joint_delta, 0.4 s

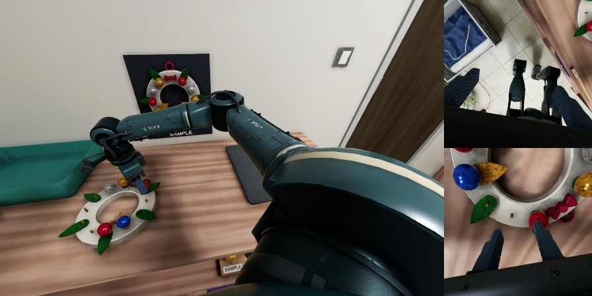R joints 93 31 -100 83 -89 86 -32, 525 -171 97, -1 -7 -100, 99 -11 0, 46. L joints 140 49 -109 110 -53 99 -121, 362 206 346, 0 0 -100, 0 -100 0, 110. Torso joints 338. Base. Head -50 35. Camera 86 -68 503, 53 -63 -57, -77 -64 0

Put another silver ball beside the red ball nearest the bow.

R523664470615472509442500 L500500499501499499500500 T501
